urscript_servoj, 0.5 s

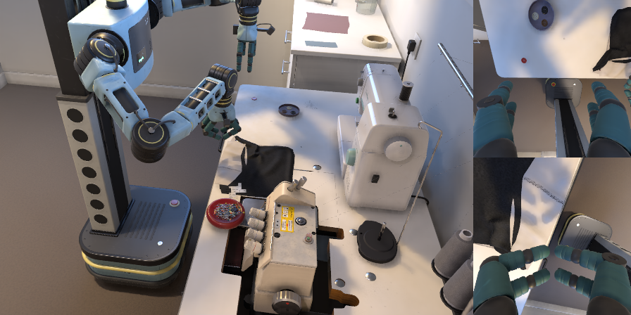R joints 51 41 -60 118 -112 103 46, 394 -131 63, -3 3 -100, -94 -35 2, 5, tips 19 -10 110, 19 11 109, -19 11 109, -19 -11 109. L joints 93 41 -77 107 -84 103 -24, 441 139 217, 0 0 -100, 0 -100 0, 112, tips 19 66 131, 19 -66 131, -19 -66 131, -19 66 131. Torso joints 622. Camera 571 -1220 839, -9 79 -61, 99 13 3
servoj([0.8957, 0.7187, -1.0538, 2.0515, -1.9622, 1.8008, 0.7987]) # right
rq_move(243) # right
set_thumb([0.019, -0.010, 0.110]) # right
set_index([0.019, 0.011, 0.109]) # right
set_middle([-0.019, 0.011, 0.109]) # right
set_ring([-0.019, -0.011, 0.109]) # right
servoj([1.6146, 0.7237, -1.3484, 1.8612, -1.4670, 1.8032, -0.4180]) # left
rq_move(0) # left
set_thumb([0.019, 0.066, 0.131]) # left
set_index([0.019, -0.066, 0.131]) # left
set_middle([-0.019, -0.066, 0.131]) # left
set_ring([-0.019, 0.066, 0.131]) # left
set_torso([0.622])

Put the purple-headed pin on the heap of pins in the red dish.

servoj([0.9624, 0.4694, -1.2025, 1.8126, -2.0422, 1.7234, 0.4484]) # right
set_ring([-0.019, -0.010, 0.109]) # right
